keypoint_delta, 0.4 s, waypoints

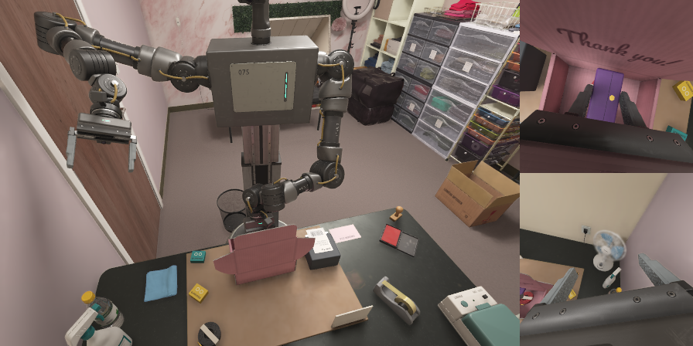R -380 358 460, 13 50 -86, -82 -43 -38, 110. L -7 829 541, 10 89 -44, -97 0 -23, 49. Base. Camera 1709, -1 65 76, 100 2 0

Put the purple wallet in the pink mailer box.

L500531497505500502496500500 B500500500
